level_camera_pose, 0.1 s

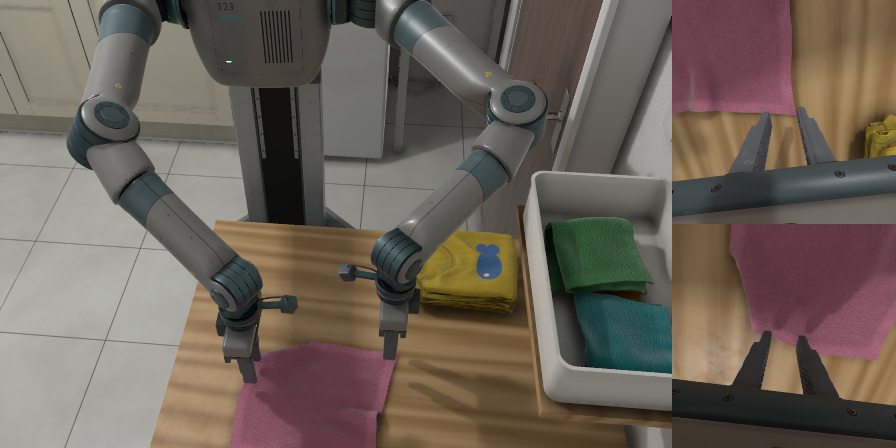R -171 1143 684, 1 100 0, -9 1 -100, 36. L 92 1120 719, 0 100 0, 9 0 100, 36. Base. Camera 1184, -1 74 68, 100 1 0
R457786421501600500491501400036 L523780430500600500509500600036 B500500500

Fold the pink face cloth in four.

R459792421501600500491500400036
